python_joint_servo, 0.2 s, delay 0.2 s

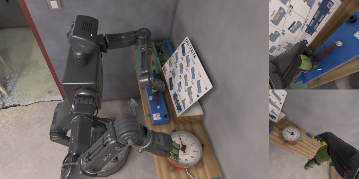R joints -9 99 62 93 98 -105 12, 343 -479 428, 0 0 -100, 100 0 0, 96, tips 15 -12 123, 21 106 124, 4 106 125, -13 107 122, -28 104 102. L joints 96 11 -105 107 62 -98 96, 438 36 84, -10 32 -94, -99 -12 7, 1, tips 15 -34 125, 16 -57 126, 7 -44 65, -10 -42 58, -22 -42 52. Torso joints 425. Base. Camera 233 -730 1095, 5 62 -79, 100 -5 3
right.servo_j([-0.153, 1.735, 1.078, 1.628, 1.703, -1.833, 0.205])
right.gripper.move(0.096)
right.move_thumb(0.015, -0.012, 0.123)
right.move_index(0.021, 0.106, 0.124)
right.move_middle(0.004, 0.106, 0.125)
right.move_ring(-0.013, 0.107, 0.122)
right.move_little(-0.028, 0.104, 0.102)
left.servo_j([1.683, 0.197, -1.838, 1.866, 1.090, -1.710, 1.680])
left.gripper.move(0.001)
left.move_thumb(0.015, -0.034, 0.125)
left.move_index(0.016, -0.057, 0.126)
left.move_middle(0.007, -0.044, 0.065)
left.move_ring(-0.010, -0.042, 0.058)
left.move_little(-0.022, -0.042, 0.052)
torso.move(0.425)
base.move(0.000, 0.000, 0.000)

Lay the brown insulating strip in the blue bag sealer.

left.servo_j([1.679, 0.197, -1.841, 1.865, 1.084, -1.707, 1.681])
left.gripper.move(0.000)
left.move_thumb(0.016, -0.042, 0.122)
left.move_index(0.017, -0.049, 0.123)
left.move_little(-0.021, -0.042, 0.052)
